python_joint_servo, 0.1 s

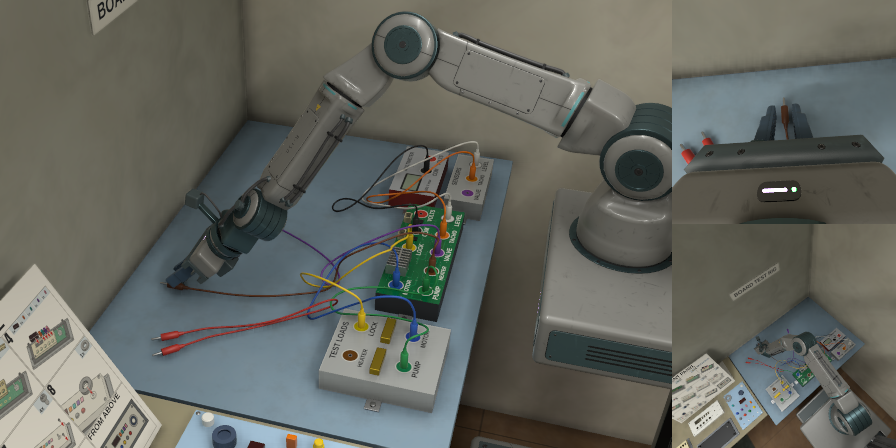R joints 10 71 30 84 -135 28 -62, 782 90 35, 71 0 -71, 0 -100 -1, 22. Torso joints 607. Base. Camera 215 1172 1008, 21 -78 -58, -96 -26 1
arm.servo_j([0.180, 1.240, 0.520, 1.458, -2.351, 0.488, -1.078])
arm.gripper.move(0.022)
torso.move(0.607)
base.move(0.000, 0.000, 0.000)

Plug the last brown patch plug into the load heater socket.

arm.servo_j([0.184, 1.277, 0.523, 1.437, -2.392, 0.488, -1.064])
